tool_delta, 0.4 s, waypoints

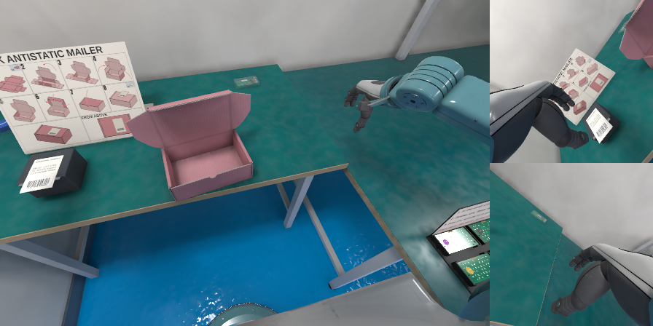R 300 372 465, 0 98 18, 1 -18 98, 76, tips 15 1 124, 21 92 126, 4 92 125. L -495 282 237, -20 96 21, 10 23 -97, 58, tips 15 -10 124, 21 -83 125, 4 -83 125. Base. Head -14 52. Camera 547, 0 78 62, 100 0 0

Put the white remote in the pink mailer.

R497499502500500500499t500500500i500500500m500500500 L416512481490517452501t500500500i500500500m500500500 B500500500
